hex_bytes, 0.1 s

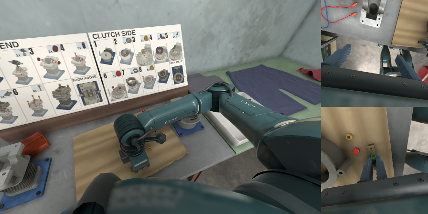R -78 463 180, 0 100 0, 48 0 -88, 10. L -407 180 46, 0 100 0, 93 0 37, 110. Base. Camera 1308, 0 70 71, 100 0 0

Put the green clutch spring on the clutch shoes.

86F7DD7557F980A776FFF800800800800800800000800800800
